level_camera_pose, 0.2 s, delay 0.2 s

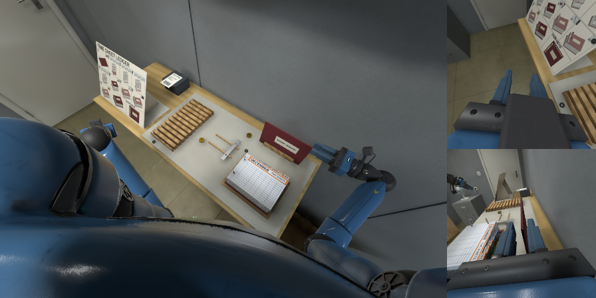R 363 570 334, -78 9 62, 62 0 78, 24. L -484 538 411, -51 58 64, 85 21 48, 36. Base. Head 17 60. Camera 741, 0 86 50, 100 0 0
R591642333422509562562500578024 L379634353449558564585521548036 B500500500 E500500

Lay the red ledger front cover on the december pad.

R587647336
